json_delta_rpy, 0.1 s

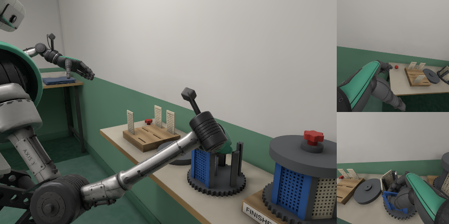R 477 -475 127, 20 71 -68, 97 -23 5, 3, tips 15 37 124, 24 55 125, 7 55 125, -10 43 56, -22 42 51. L 473 242 262, -1 -76 -64, -100 0 2, 96, tips 15 12 123, 21 -106 124, 4 -106 125, -13 -107 122, -28 -104 102. Base. Camera -35 -868 413, 67 69 -28, 71 -70 -1

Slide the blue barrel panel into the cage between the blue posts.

{"right": {"position": {"x": 0.3, "y": 0.4, "z": 9.5}, "grip": 0.08, "thumb": {"thumb_x": 0.0, "thumb_y": -1.5, "thumb_z": 0.1}, "index": {"index_x": -0.1, "index_y": 1.0, "index_z": 0.0}, "middle": {"middle_x": 0.0, "middle_y": 1.0, "middle_z": 0.0}}}
